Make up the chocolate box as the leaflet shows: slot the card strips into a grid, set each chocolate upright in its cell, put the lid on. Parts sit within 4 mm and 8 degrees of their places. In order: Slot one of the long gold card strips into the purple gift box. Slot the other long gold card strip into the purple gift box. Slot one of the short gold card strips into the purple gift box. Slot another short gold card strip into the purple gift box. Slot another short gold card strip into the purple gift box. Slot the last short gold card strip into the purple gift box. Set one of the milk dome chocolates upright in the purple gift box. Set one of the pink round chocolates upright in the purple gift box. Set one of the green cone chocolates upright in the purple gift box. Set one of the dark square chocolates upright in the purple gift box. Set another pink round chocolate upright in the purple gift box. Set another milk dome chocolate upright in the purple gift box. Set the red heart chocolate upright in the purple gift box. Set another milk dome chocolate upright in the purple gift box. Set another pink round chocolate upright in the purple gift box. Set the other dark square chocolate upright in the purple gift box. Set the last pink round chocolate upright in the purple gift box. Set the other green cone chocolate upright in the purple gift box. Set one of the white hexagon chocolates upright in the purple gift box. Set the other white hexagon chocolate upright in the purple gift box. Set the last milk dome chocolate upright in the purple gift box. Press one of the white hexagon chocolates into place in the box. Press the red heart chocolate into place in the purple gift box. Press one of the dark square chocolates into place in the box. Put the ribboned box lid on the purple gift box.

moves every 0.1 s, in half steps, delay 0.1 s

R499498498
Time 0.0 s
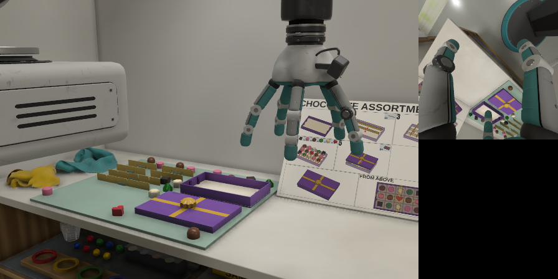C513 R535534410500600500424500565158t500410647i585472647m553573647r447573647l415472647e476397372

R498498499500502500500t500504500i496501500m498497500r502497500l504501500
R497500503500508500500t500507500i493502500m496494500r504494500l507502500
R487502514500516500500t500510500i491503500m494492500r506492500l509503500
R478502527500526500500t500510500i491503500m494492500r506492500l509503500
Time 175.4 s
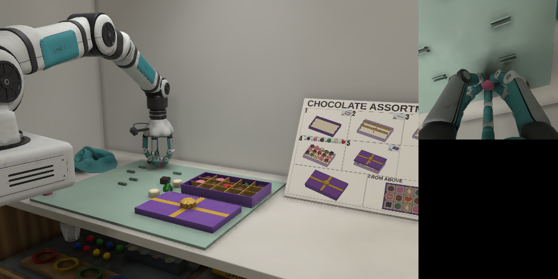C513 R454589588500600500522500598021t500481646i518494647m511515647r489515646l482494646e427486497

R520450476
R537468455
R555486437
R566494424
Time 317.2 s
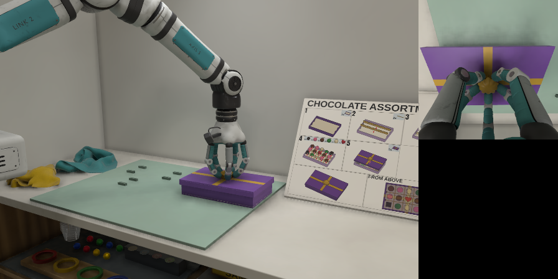C513 R509582520500600500491500600032t500477647i522493646m514520647r485520646l476494646e437464474

R499500498
hold
R499502498
R498504499
R498506499
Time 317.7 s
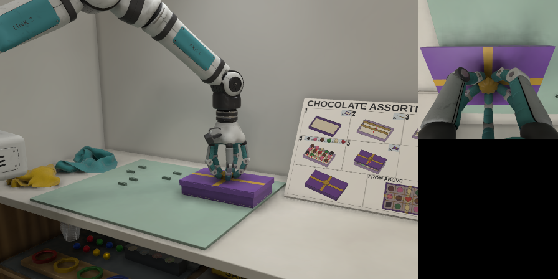C513 R510583520500600500491500600032t500477647i522493646m514520647r485520646l476494646e437465474

R498506499
R499506498r516480486l521508488
R499508498
R499508498
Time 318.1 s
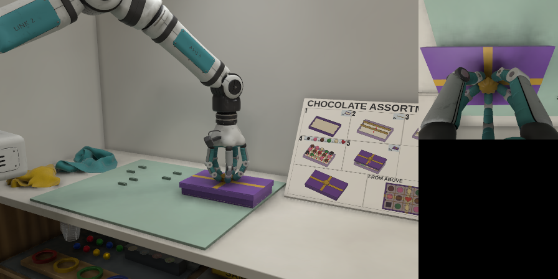C513 R509585520500600500491500600032t500477647i522493646m514520647r485520646l477493646e438466474

R499506498
R499506498
hold
hold
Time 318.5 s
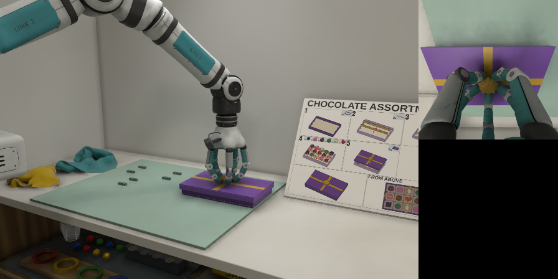C513 R510586520500600500491500600034t500476647i523493646m515520647r485521647l476493646e438466474

Rt500508497i490505495m491490494r508490494l511504495
R498504499t500501500i499500500m500499500r500499500l501500500
Rt500499500i501500500m500501500r500501500l499500500
R498502499
R498498499t500499499i500500499m500500499r500500499l499500499
R498490499i501500500m500501500r500501500l499500500
R498472499t500495500i504499500m503504500r497504500l496499500
R497452497t500491500i509497500m505507499r495507500l492497500
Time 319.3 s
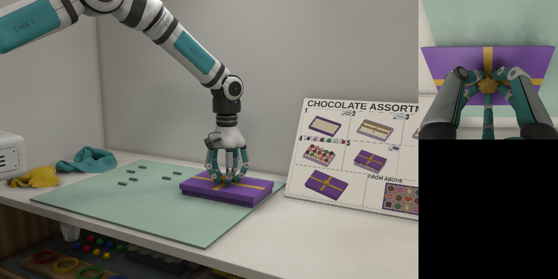C513 R509585520500600500491500600038t500474647i525493646m516522647r484523647l474492646e437465474

R492442494t500489500i511496500m506508499r493508500l490496500
R484440488t500489500i512496501m507508500r493509500l488496501
R469438477t500491500i510496501m506508500r494508500l490496501
R454436467i506498500m504505500r497504500l494498500
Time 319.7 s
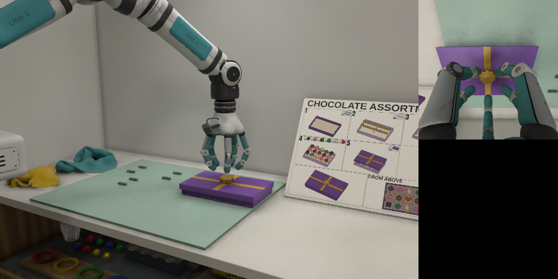C513 R507573519500600500491500600062t500461647i537489646m523531647r477532647l463488647e432456471

R439436459l498499500
R434440454
R441448458
R452460468
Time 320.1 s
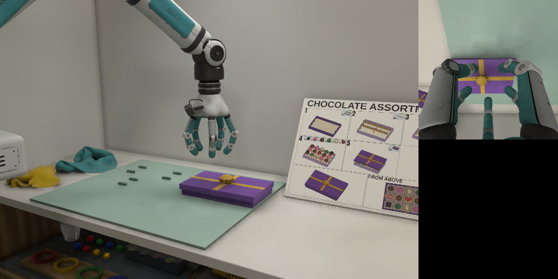C513 R495560510500600500491500600070t500457647i541487646m525535647r475535647l459487647e420441463

R469476479
R484490488
hold
hold
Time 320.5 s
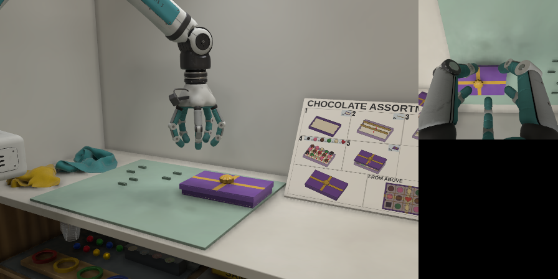C513 R489556506500600500491500600070t500457647i541487646m525535647r475535647l459487647e417438460

hold
hold
hold
hold
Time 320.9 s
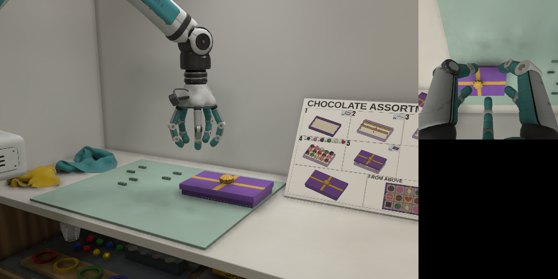C513 R489556506500600500491500600070t500457647i541487646m525535647r475535647l459487647e417438460

hold
hold
hold
hold
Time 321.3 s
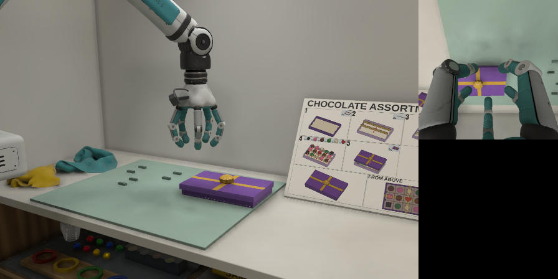C513 R489556506500600500491500600070t500457647i541487646m525535647r475535647l459487647e417438460

done
